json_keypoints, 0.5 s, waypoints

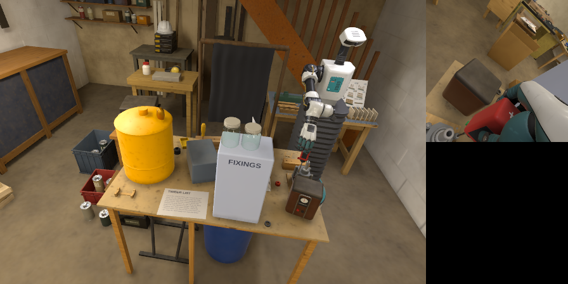R 719 -217 301, 0 -3 -100, 100 -7 0, 34, tips 24 23 124, 20 73 125, 4 71 125, -12 63 120, -28 68 109. Base. Camera 1838 -522 1038, -80 -15 -57, -22 97 5
{"arm": {"points": [719.2, -213.6, 421.0, 691.9, -215.6, 301.0, 746.0, -219.3, 301.0], "thumb": [23.9, 22.8, 124.2], "index": [19.8, 73.2, 125.5], "middle": [4.2, 70.8, 124.5], "ring": [-11.8, 62.6, 120.2], "little": [-27.6, 68.5, 109.3]}, "base": [0.0, 0.0, 0.000]}

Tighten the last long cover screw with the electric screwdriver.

{"arm": {"points": [718.9, -213.5, 416.2, 698.5, -216.2, 296.4, 738.0, -218.9, 296.2], "thumb": [21.6, 59.8, 109.8], "index": [19.8, 47.8, 117.7], "middle": [4.9, 58.0, 119.6], "ring": [-11.6, 61.4, 119.8], "little": [-27.5, 68.3, 109.3]}, "base": [-0.1, -0.2, 0.000]}
